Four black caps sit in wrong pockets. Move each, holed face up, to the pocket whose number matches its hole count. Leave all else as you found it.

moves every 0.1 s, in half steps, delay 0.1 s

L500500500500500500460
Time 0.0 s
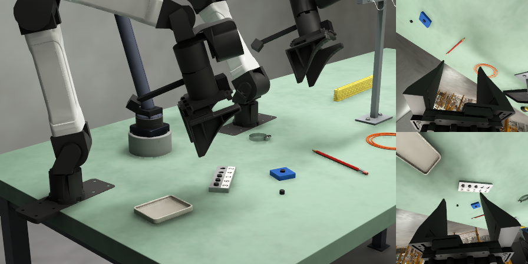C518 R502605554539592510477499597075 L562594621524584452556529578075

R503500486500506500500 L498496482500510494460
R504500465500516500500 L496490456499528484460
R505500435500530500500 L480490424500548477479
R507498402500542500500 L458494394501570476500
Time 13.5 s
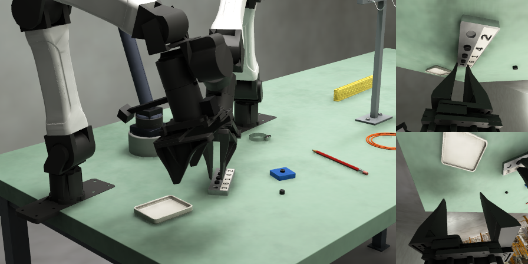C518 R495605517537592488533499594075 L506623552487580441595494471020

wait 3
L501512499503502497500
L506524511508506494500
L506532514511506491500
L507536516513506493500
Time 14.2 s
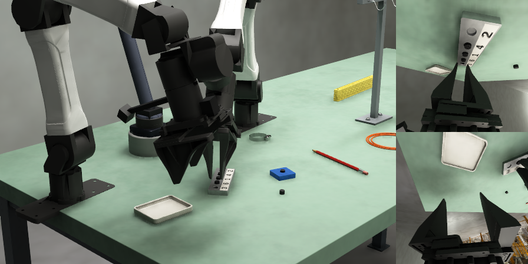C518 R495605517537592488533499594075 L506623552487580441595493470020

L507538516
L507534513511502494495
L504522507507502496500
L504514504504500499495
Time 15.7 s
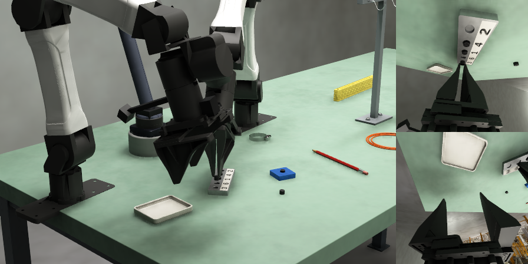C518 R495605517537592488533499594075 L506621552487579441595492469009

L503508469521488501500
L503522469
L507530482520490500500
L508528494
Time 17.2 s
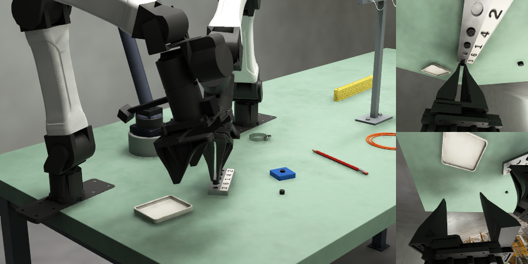C518 R495605517537592488533499594075 L506623547489585448596495472009

L499528490503500500500
L499520487500500500500
L499520484
L499522484497500500500
L497522483
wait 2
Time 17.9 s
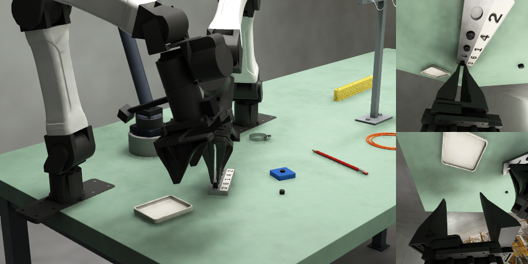C518 R495605517537592488533499594075 L505624547489585448596495472009

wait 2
L503510494500502500500
L503502497499502499500
L501508493
L499518490
L497518486
L497518483496504499500
L498520482
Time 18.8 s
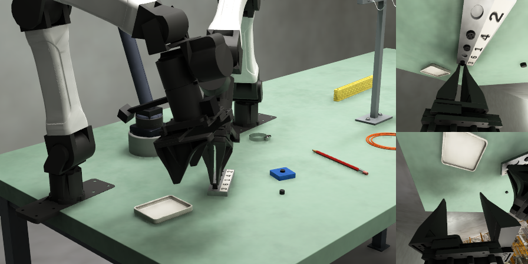C518 R495605517537592488533499594075 L505624546489584447596495472009

L498518482496502499500
hold
hold
hold
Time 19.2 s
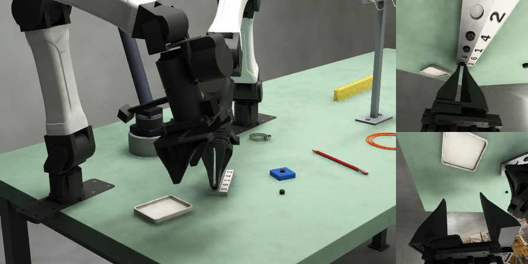C518 R495605517537592488533499594075 L505625545489584447596495471009

hold
hold
hold
L500512497501500499511
L501512504504500499500
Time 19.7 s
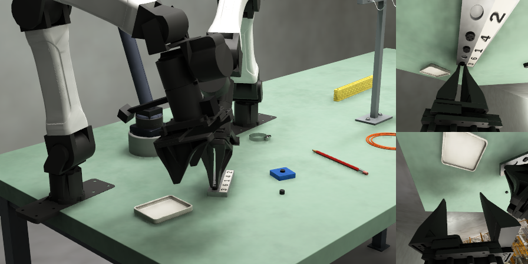C518 R495605517537592488533499594075 L505625545489583446596495471009

hold
L501508504
L501484499497500500500
L500458494490500501500
L499446490486500503500
L497440492483500503500
L497440509482502504500
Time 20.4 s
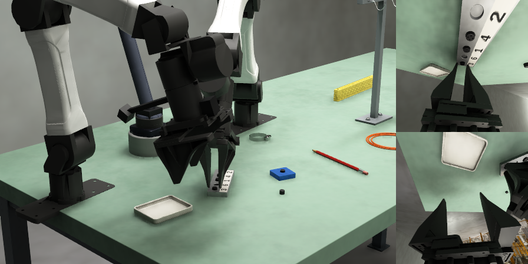C518 R495605517537592488533499594075 L505624544488583445596495471020

L497450531482502504500
L500474554
L505496566493504501500
L505510561497504500500
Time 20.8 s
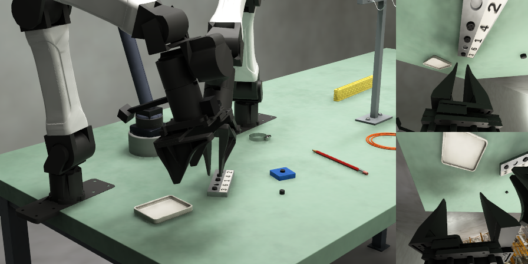C518 R495605517537592488533499594075 L505618548487579441596494472020

L502514547500504500500
L497508528
hold
hold
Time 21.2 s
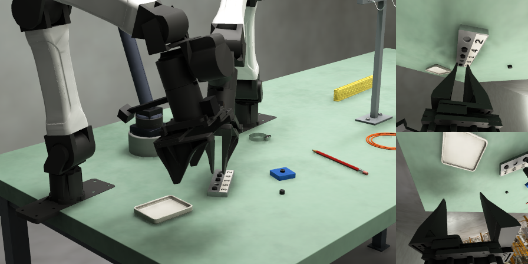C518 R495605517537592488533499594075 L507621555488581443596494471020

hold
hold
L494502497499496504500
L497518497503492506500
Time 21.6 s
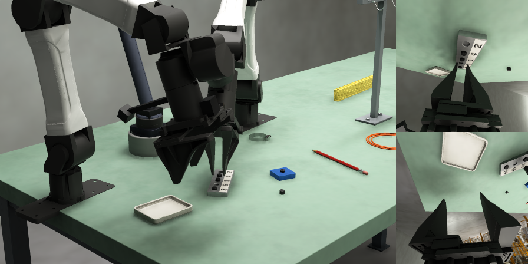C518 R495605517537592488533499594075 L507622556488581443596494471020

L497528500506490506500
L499536501507492504500
L499540504510494501500
L499538507511496500495
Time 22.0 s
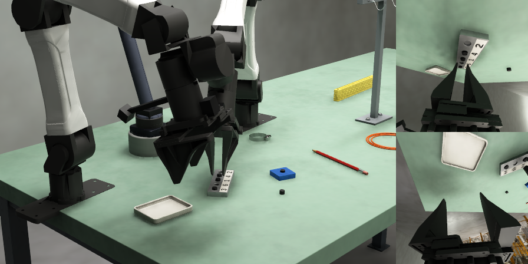C518 R495605517537592488533499594075 L507623555488581443596496473020

L499526507508498500500
L499514507506498500495
L499512507
L499512507506498500497
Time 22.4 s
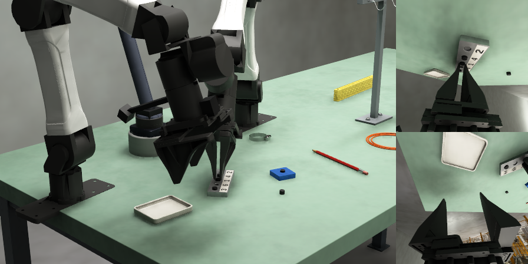C518 R495605517537592488533499594075 L507625556488582445597496474010

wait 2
L500486500496500501500
L499462493489500503500
L499454493
L500450500489502503500
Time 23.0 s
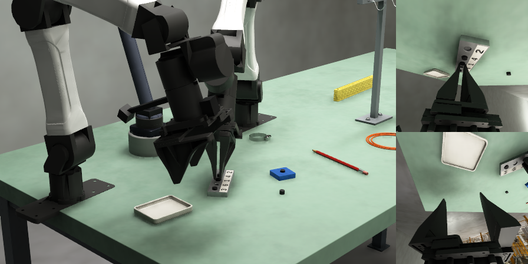C518 R495605517537592488533499594075 L507625556488582444597496474009

L503454528494506500500
L506466559504510496500
L510486581511510491500
L513508595520512491500
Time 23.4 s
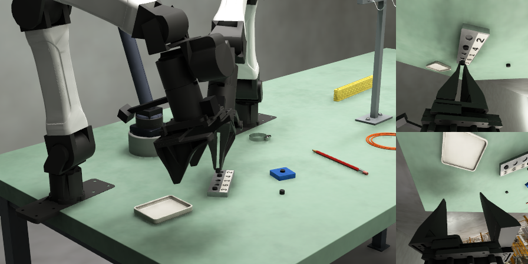C518 R495605517537592488533499594075 L507618557487580441596496473009

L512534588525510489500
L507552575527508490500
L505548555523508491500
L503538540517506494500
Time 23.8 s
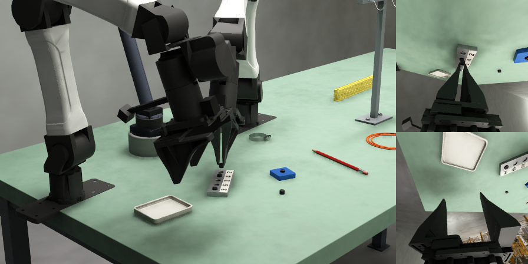C518 R495605517537592488533499594075 L509621566488584448595495471009

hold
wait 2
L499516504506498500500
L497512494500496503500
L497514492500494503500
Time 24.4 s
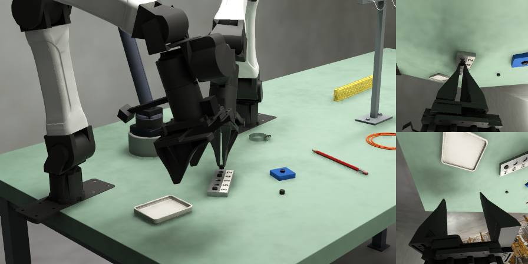C518 R495605517537592488533499594075 L509623567489586450595495470009

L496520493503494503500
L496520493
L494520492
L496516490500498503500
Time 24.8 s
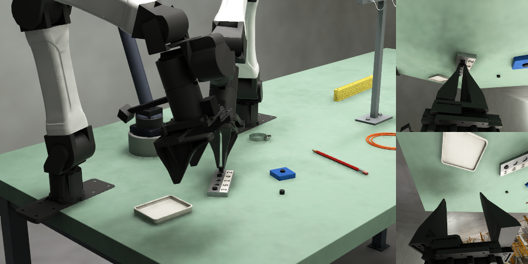C518 R495605517537592488533499594075 L509624567489586450596496471009

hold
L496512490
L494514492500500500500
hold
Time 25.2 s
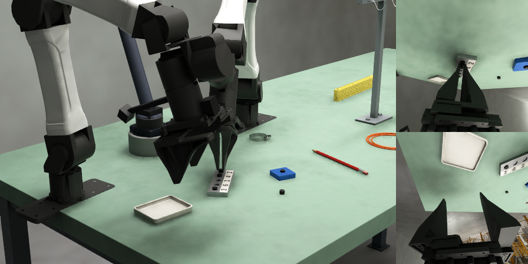C518 R495605517537592488533499594075 L509625567489586450596496472009

L496516493
hold
hold
L499510499503500500511
L501508504
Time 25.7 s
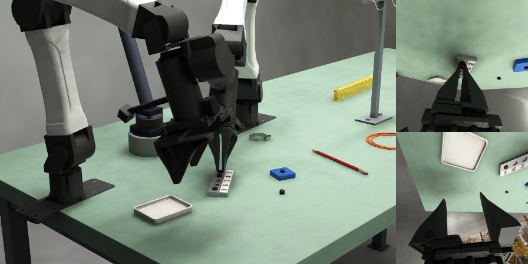C518 R495605517537592488533499594075 L509625567489586451596496471009

L503508506504500499500
L501502504503500500500
L500484500496500501500
L499464493489500503500
L497454492486500503500
L500448489482500504500
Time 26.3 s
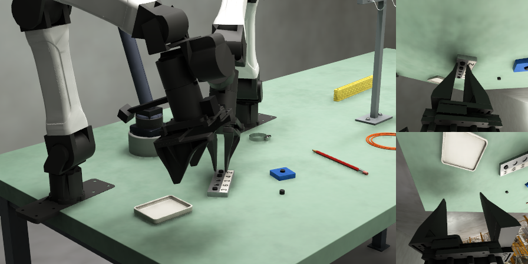C518 R495605516537592488533499594075 L509625567489586451596496472020

L524446487479492504500
L554452488477484506500
L590464491479474504500
L626474495480464503500
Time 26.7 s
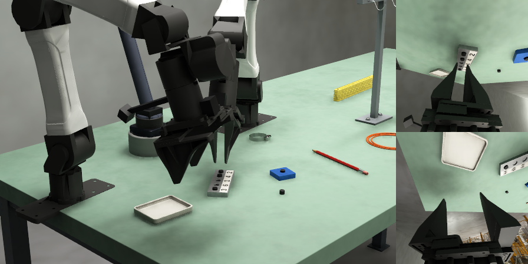C518 R495605516537592488533499594075 L509619565489582445596495473020

L641484499483460503500
L639494502487460501500
L622516505494464500500
L602536508503470500500
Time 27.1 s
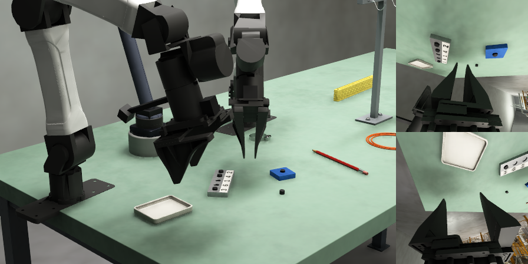C518 R495605516537592488533499594075 L527617565498579439599495491020

L576544508507478501500
L555546507507484501500
L534544505
L518534507507494501500
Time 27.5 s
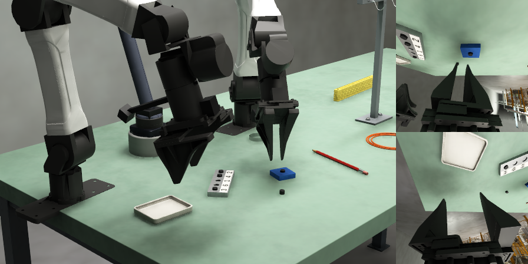C518 R495605516537592488533499594075 L540621566507580440600495505020

hold
hold
L504514501
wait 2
L507514496501510493500
L510516493503518486500
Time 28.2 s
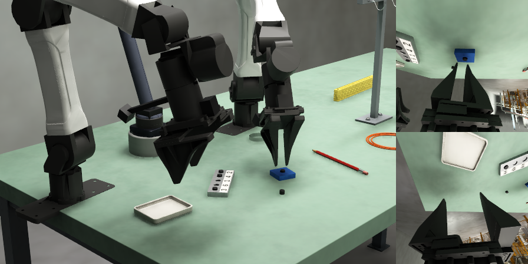C518 R495605516537592488533499594075 L541622566507581441600495506020

L508522494506518486500
L507530499507514490500
L506532503508510494500
L504528504508504497495
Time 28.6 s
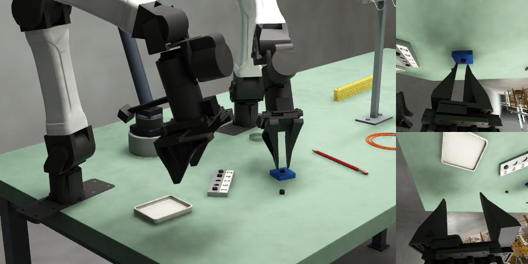C518 R495605516537592488533499594075 L542625566507582443600491499020

L504518504
L503510506504502499495
hold
L503508506504502499497
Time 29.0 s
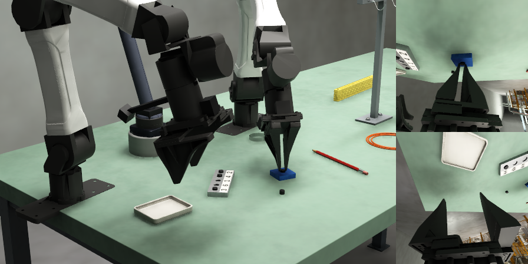C518 R495605516537592488533499594075 L542625567507582443600491499010

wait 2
L501486499496500499500
L501464493490500499500
L501456490487500499500
L496450490486500500500
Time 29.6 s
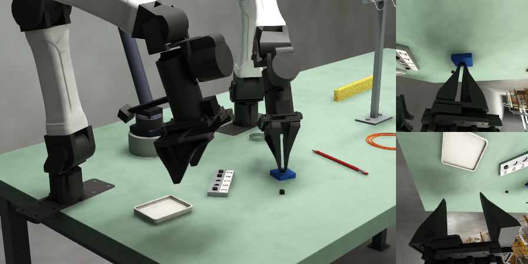C518 R495605516537592488533499594075 L542625567507582443600490499009

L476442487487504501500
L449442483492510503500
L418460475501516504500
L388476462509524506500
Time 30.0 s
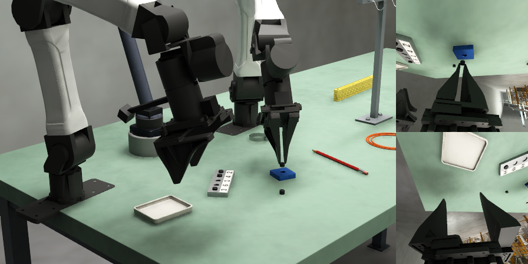C518 R495605516537592488533499594075 L540620565506579440599490497009

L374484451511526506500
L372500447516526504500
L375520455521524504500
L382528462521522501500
